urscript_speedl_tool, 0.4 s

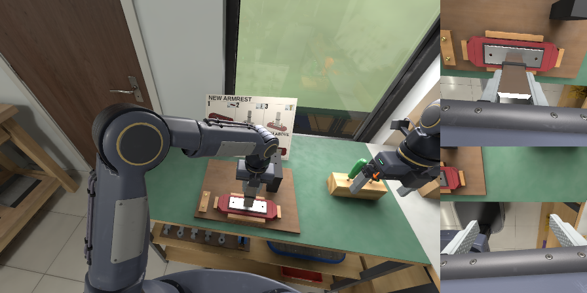R 405 419 256, 0 100 0, 100 0 -6, 110. L 106 559 347, 0 100 0, 99 0 -16, 35. Base. Camera 718, 0 71 70, 100 0 0

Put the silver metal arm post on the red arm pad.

speedl(in_tool([0.000, 0.000, 0.000, 0.00, 0.00, 0.00]), a=5) # right
rq_move(0) # right
speedl(in_tool([-0.001, -0.001, -0.005, 0.00, 0.00, 0.00]), a=5) # left
rq_move(197) # left
set_base([0.000, 0.000, 0.000])
